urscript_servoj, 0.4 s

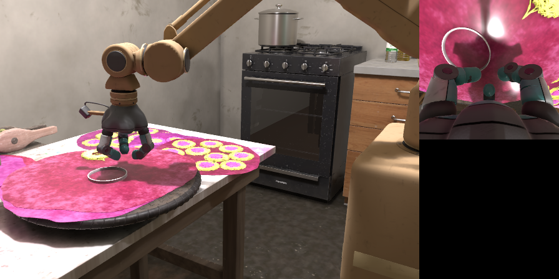R joints -23 57 128 0 88 123, 653 269 791, 3 2 -100, -17 -99 -2, 32, tips 0 -26 110, 23 13 110, -23 13 110. Torso joints 26. Camera -3 901 1095, 53 -80 -29, -83 -55 0
servoj([-0.4069, 1.0021, 2.2417, 0.0030, 1.5328, 2.1491])
rq_move(193)
set_thumb([0.000, -0.026, 0.110])
set_index([0.023, 0.013, 0.110])
set_middle([-0.023, 0.013, 0.110])
set_torso([0.026])

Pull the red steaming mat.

servoj([-0.4076, 0.7203, 2.2946, -0.0002, 1.3360, 2.1832])
rq_move(140)
set_thumb([0.000, -0.042, 0.115])
set_index([0.036, 0.021, 0.116])
set_middle([-0.036, 0.021, 0.115])
